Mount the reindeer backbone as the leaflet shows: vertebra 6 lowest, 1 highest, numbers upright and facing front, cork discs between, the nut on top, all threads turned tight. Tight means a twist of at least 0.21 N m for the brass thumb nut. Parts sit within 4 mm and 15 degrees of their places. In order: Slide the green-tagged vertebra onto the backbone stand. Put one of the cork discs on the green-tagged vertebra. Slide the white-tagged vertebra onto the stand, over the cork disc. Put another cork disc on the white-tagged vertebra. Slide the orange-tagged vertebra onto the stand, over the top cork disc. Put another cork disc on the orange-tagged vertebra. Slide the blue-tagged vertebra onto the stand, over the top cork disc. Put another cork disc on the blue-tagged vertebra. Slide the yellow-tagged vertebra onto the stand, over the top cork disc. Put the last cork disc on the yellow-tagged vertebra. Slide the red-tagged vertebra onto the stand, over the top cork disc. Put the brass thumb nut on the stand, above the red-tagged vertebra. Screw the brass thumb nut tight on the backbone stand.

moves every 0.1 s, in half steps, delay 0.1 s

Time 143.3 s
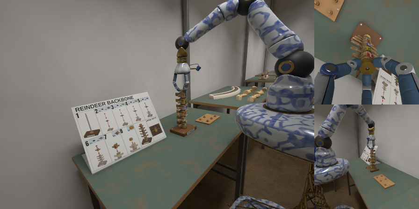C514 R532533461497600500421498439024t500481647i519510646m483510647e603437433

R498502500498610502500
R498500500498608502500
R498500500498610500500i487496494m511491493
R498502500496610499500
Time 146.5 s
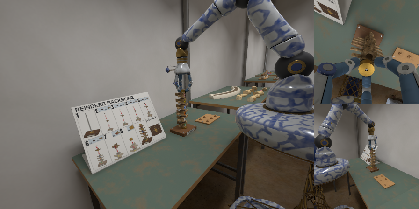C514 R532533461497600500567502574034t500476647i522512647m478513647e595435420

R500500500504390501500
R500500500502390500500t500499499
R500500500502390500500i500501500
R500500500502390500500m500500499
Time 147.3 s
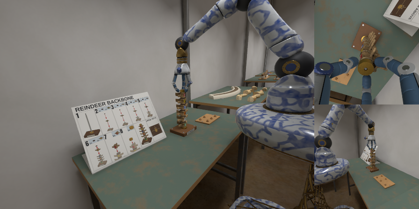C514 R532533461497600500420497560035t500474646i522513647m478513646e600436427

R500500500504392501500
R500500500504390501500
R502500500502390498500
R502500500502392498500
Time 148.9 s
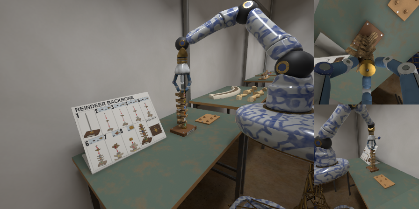C514 R532533461497600500589503454035t500474646i522513647m478513646e611445449

hold
hold
hold
R502500500500518500500t500502500i498498500m502499500
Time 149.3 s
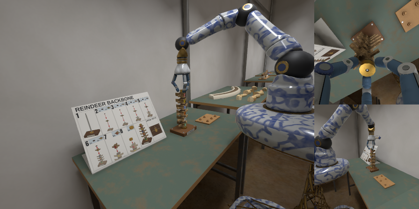C514 R532533461497600500593503462035t500474646i522513647m478513646e611446450

R500500500500538500500t500504500i496497500m503498500
R500500500500568500500m503498500
R500500500498594500500t500504500i496497500m504498500
R500500500496606499500t500504500i500500499m501499500
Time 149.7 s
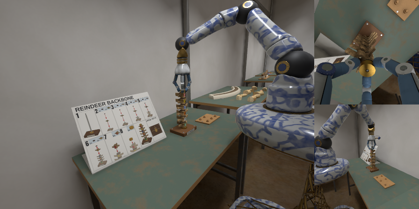C514 R532534461497600500564502423028t500478646i519511647m480512646e609443445

R500498500498606500500t500504500i500501499m499500500
R500498500498606500500t500501500i496499499m501499500
R500498498498608502500t500503498i491496497m506496497
R500500500498608502500t500506497i486493495m511493495
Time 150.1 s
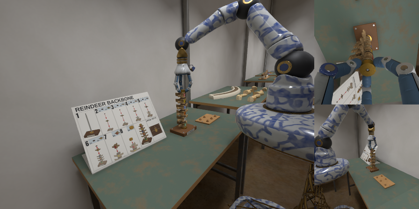C514 R532533461497600500488500401027t500480647i520510647m481511646e606440439

R498500500498608500500t500509496i485493493m513493494
R498500500496608499500i485493493m511494495e488494484
R500500500496606501500
R500498500498608500500i485495494
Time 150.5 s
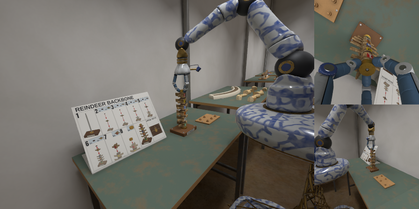C514 R532534461496600500419497441025t500480646i520509647m483510646e604438434

R498498500498608500500
R498500500498608502500
R498498500498608502500
R498498500496608499500
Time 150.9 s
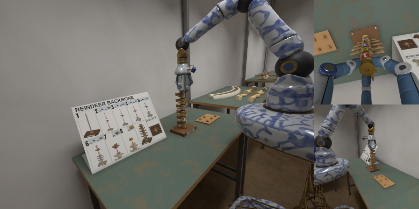C514 R532534461497600500402497519025t500480646i519509647m482509646e601436429

R498500502496608499500
R498500502498606500500
R498498502498606502500
R498498502498608502500m511497496
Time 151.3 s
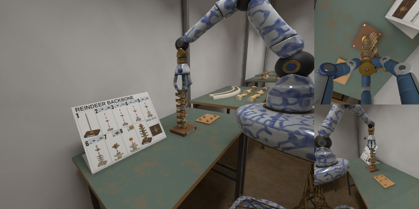C514 R532534461497600500446499584025t500480646i519509647m482509646e598436425

R498500502498608500500
R498500502498608500500
R498498502498606500500
R498500502498606502500
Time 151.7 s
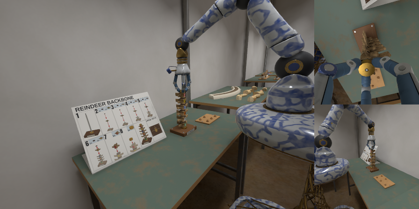C514 R532534460497600500525501597025t500480646i518509647m481509646e596435422

R500500502498608502500
R500498502498608500500
R499500504498608500500e493502491
R500500502498608500500
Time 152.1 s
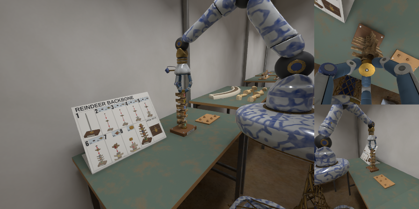C514 R532534461497600500588503548025t500481646i518509647m481510646e594435419

R500498502498608500500t500509496i487493494m513496495
R500500502498606500500
R500500502498600500500
R502500500500562500500
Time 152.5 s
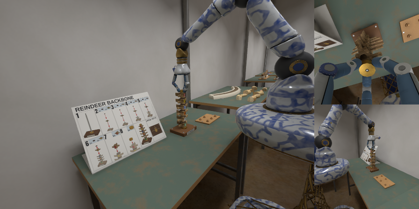C514 R532534461497600500595503470024t500481646i519508647m482512646e591436416

R502500500500520500500i486496493m512492494
Rt500506497i487497495m509493495
R500500500500500500500t500507497m510492495
Ri487498495
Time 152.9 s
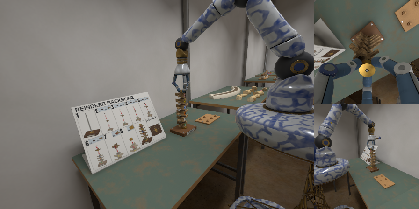C514 R532534461497600500592503462025t500481646i519508647m482512646e591436416

hold
hold
hold
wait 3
R500500500500490500500t500504499i493499498m505496498
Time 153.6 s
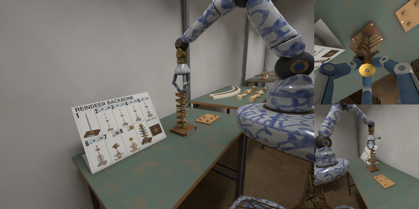C514 R532534461497600500592503462025t500481646i518508647m482511646e591436416

R500500500502472500500t500501500i499500500m501500500
R500500500502440500500t500499500i501500500m500501500
R500500500502408500500t500498500i502500500m499501500
R500502500502394500500t500498499i502500499m499502499
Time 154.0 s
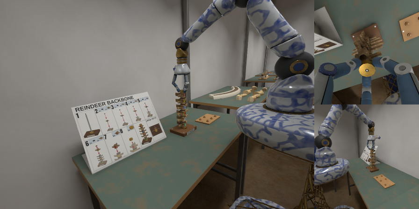C514 R532534461497600500600503505028t500480646i520510647m480512647e592436417

R502500500504392501500t500497500i503501500m498502500
R500500500504392501500i502501500m498502500
R500498500502392498500i502502500m499500500
R500500500502392498500t500498500i501502500
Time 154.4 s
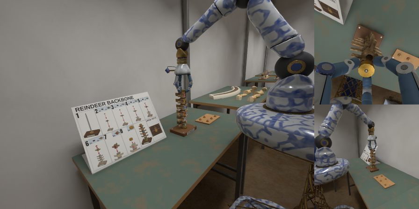C514 R532534461497600500565502576033t500477646i522510647m478514647e595436420

R500500500502390500500
R502500500502390500500
R500500500502392500500
R500500500502392500500
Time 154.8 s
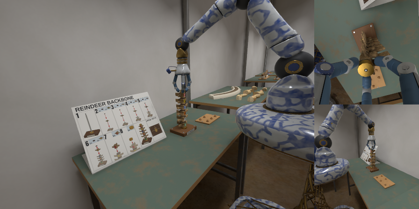C514 R532534461497600500487499599035t500475646i522512647m478513646e597436423

R500498500502392498500e515502523
R500498500504392499500
R500500500502392500500
R500500500502392500500
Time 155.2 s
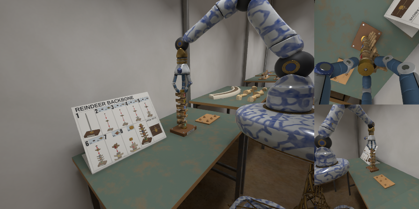C514 R532534461497600500419497558035t500475646i523512647m478513646e600436428

R500500502502392500500
R500500500502392500500
R500500500502392498500
R502500500504392499500
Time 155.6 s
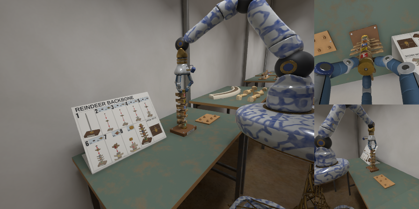C514 R532534461497600500402497480035t500475646i523512647m478513646e602437432

R502498500502392500500
R500498500502392500500
R500500500502392500500
R500500500504392501500
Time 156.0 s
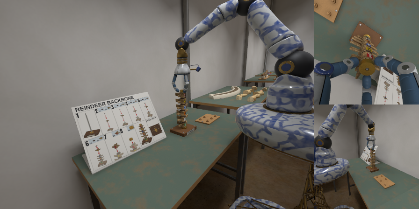C514 R532534461497600500449498414035t500475646i523512647m478513646e605439436

R500500500504392501500
R500500500502392498500e515516533
R500500500502390498500
R502500500502392500500
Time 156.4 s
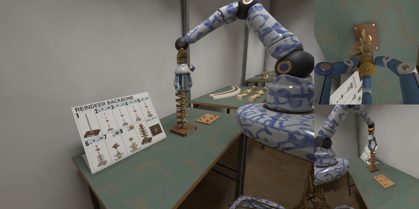C514 R532534461497600500528501404035t500475646i523512647m478513646e608442443

R500500500502392500500
R500500500504392501500
R500500500504400501500
R500500500502438500500
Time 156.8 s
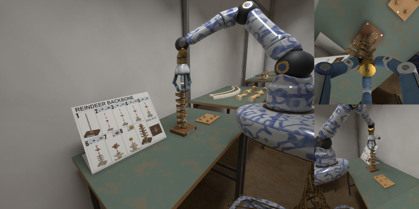C514 R532534461497600501589503454035t500475646i523512647m478513646e611445449

R500500500500478500500
hold
hold
R500500500500518500500t500502500i496499499m502498500
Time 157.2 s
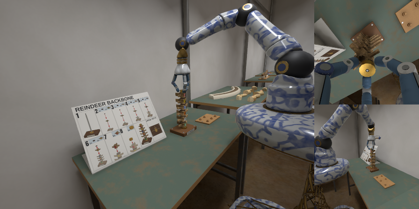C514 R532534461497600500593503463035t500475646i523512647m478513646e611446450

R500500500498538500500t500504500i495498499m504497500
R500498498498568500500i495498500
R502498500498594500500t500504500i496498500m504498500
R500498500498606500500t500504501i500501500m499500500
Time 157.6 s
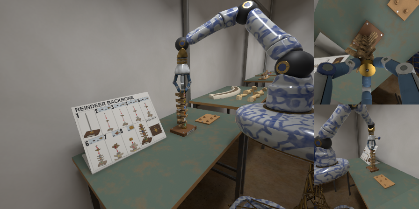C514 R532534461497600500564502424028t500479646i519511647m481511647e609443445

R500500500498606500500m499500500
R500500500498608502500t500502499i494497498m505497498
R500498498498608502500t500505496i488494495m510494495
R500498498496606499500t500508495i484491493m514492494
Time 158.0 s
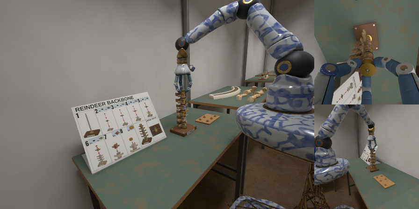C514 R532534461496600500489500401026t500480647i519510647m482510646e606440439

R498500500496608499500i485493493m512493494
R500498500498608500500t500509496i486494494m511494495
R500498500498608500500i486495494
R500498500498608502500
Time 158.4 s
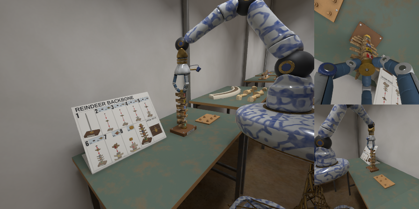C514 R532534461497600500420498440024t500480646i519509647m483510646e603438433

R500498500498608502500m510494495e492496485
R498498500498608500500
R498498500496608499500
R498498500498608502500
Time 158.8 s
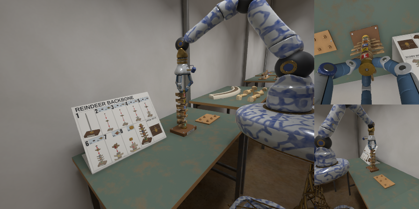C514 R532534461497600500402497518024t500480646i518509647m483509646e601437430

R498498500498608502500
R498496500498608500500
R498496502498608500500
R498498502498606502500
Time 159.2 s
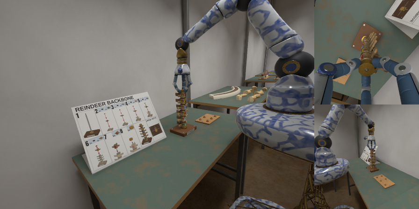C514 R532534461497600500446498584024t500480646i518509646m482509646e598436425

R498496502498606502500
R498496502498606502500
R498498502498608502500
R500496500498608502500
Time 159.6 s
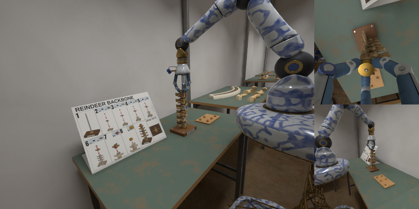C514 R532534461497600500525501597024t500480646i517510646m481509646e596436422

R500496502498608500500i489494495m513495495
R498496502498608500500
R498496500498608502500
R500498502498608502500
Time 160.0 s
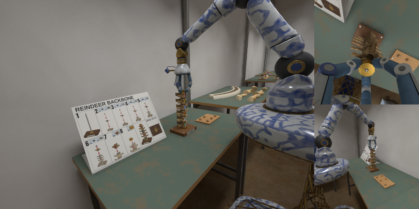C514 R532534461497600500588503548024t500481646i517510647m482510646e594436419

R500498502498608500500i488493494
R500498502498606500500
R500498502498600502500
R500496500500562500500e499498496
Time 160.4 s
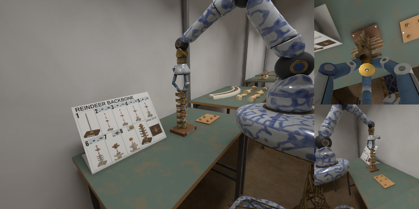C514 R532534461497600500596503471024t500481646i518510647m482511647e591436415

R500496500500522500500
Rt500507497i490494495m510493495
Rt500508497i488493494m511492494
R500498500500498500500t500506497i490495495m509494495
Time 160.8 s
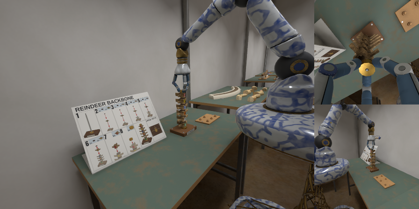C514 R532534461497600500592503462024t500481646i518510647m482511647e592435416

R500498500500488500500t500502499i497498499m503498499
R500498502502472500500t500499500i501500500m500501500
R500498500502440500500t500499500i501500500m499501500
R500498500502408498500t500498500i502500500m499502500
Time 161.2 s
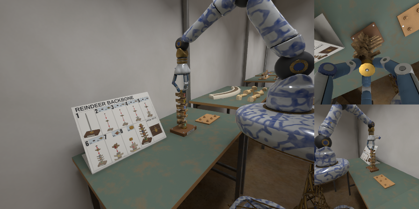C514 R532534461497600500599503486028t500480646i519511647m480511647e592435417

R500500500502394498500t500497500i502500500m499502500
R500500500502392500500t500497500i502501500m498502500
R502500500502392500500t500498500
R502500500502392500500i502501500
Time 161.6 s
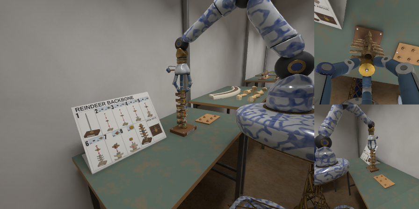C514 R532534461497600500578502562033t500476646i521511647m478513647e594435420

R500500500502392500500i501501499
R500498500502392500500t500499500
R500498500502392500500m500499499
R500500500502392500500i500501500
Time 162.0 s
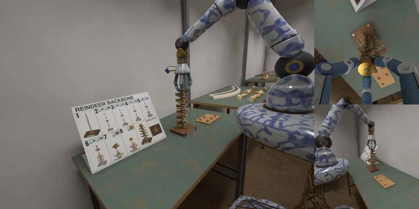C514 R532533461497600500507500600034t500476646i522512646m478513647e597435423

R500500500504390501500
R500500500504390499500
R500500500502392498500
R500500500502392500500
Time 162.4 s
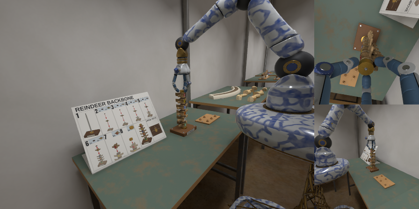C514 R532534461497600500432498573034t500475646i522513647m478512646e599436426

R500498500502392500500
R500498500502392498500e515506523
R500500500502392498500
R502500500502392500500
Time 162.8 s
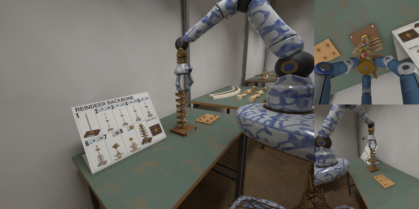C514 R532533461497600500400497499034t500475646i522513647m478512646e601437431

R500500500502390500500
R500500500502390500500
R500500500502392500500
R500500500504392501500
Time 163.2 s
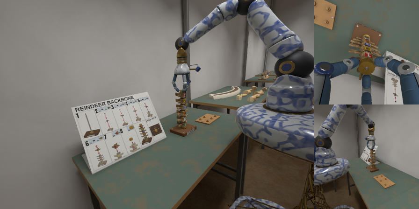C514 R532533461497600500433498426034t500475646i522513647m478512646e604438435

R500498500504392501500
R500500500502392498500
R502500500502392498500
R500500500504392501500e517516533
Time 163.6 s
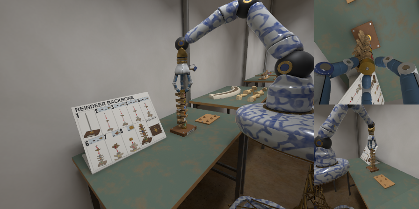C514 R532533461497600500509500400034t500475646i522513647m478512646e606441440

R500500500504392501500
R500500500502392500500
R500500500502392500500
R500500500502400500500
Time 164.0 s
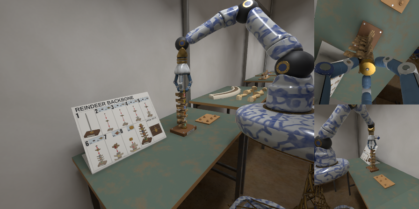C514 R532533461497600500580503439034t500475646i522513647m478512646e610445447

R502500500502438500500
R500500500500478500500
hold
hold
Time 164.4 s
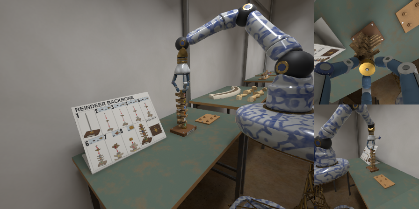C514 R532533461497600500593503464034t500475646i522513647m478512646e611446450

R502500500500518500500t500502500i498499500m502499500
R500498500500538500500t500504500i496498500m504498500
R500498500498568500500
R500500500498594500500t500504500i496497500m504498500
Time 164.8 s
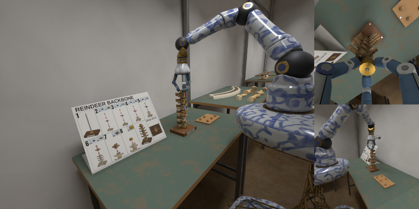C514 R532533461497600500579503438029t500478646i520512647m480511646e610445447

R500500500498606500500t500504501i500500499m499500501
R500500500498606500500i501500500m499500500
R500500500498606500500t500501499i494498498m504497498
R500500498498608502500t500505497i489495496m509495496
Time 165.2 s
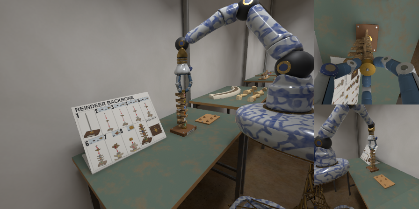C514 R532534461497600500510501400027t500481647i520511647m481511647e607441440

R500498498498608502500t500508495i484493493m513493494
R500498500496608499500
R500498500496608499500m511494495
R498498500498608500500
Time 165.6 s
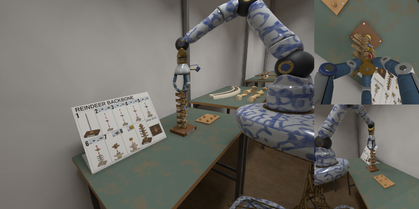C514 R532534461497600500434498425024t500481646i519509646m482510646e604438435

R498498500498608500500i486495494
R498498500498608502500
R498498500498608502500
R498498500498608500500
